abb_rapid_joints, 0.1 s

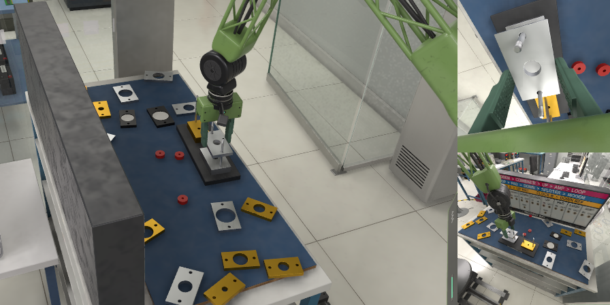R joints 17 49 111 -1 19 -145, 780 -218 98, 0 -1 -100, 77 64 0, 58. Torso joints 813. Base. Camera 448 895 973, 20 -76 -62, -94 -32 9
MoveAbsJ [16.7,49.3,111.1,-1.3,19.5,-145.4], vmax, fine, tool0;
g_MoveTo 57.6;
Set_torso [812.7];
Set_base [0.0,0.0,0.0];

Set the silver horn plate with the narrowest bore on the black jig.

MoveAbsJ [16.7,51.4,111.1,-1.4,17.3,-145.2], vmax, fine, tool0;
g_MoveTo 47.7;
Set_base [-0.1,0.1,0.0];
